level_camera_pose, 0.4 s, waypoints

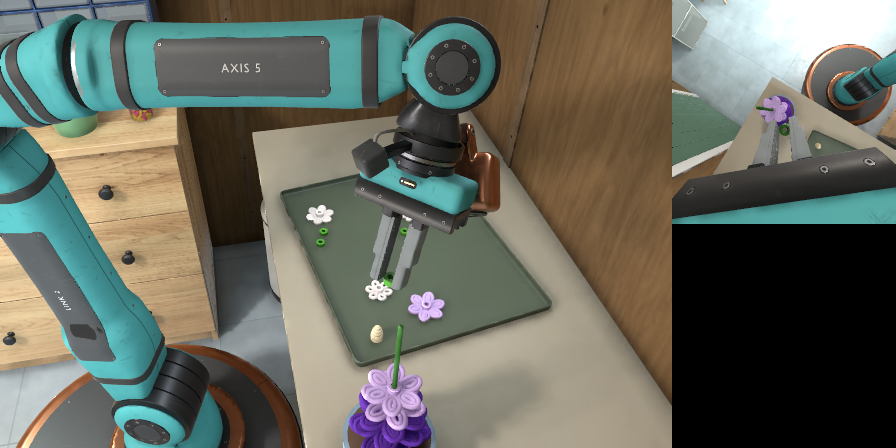R 56 474 442, -23 91 -34, -82 1 57, 16. Camera 785, 0 67 74, 100 1 0
R514619360477591466418501557016

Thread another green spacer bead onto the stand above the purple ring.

R515616354477591465418501557015
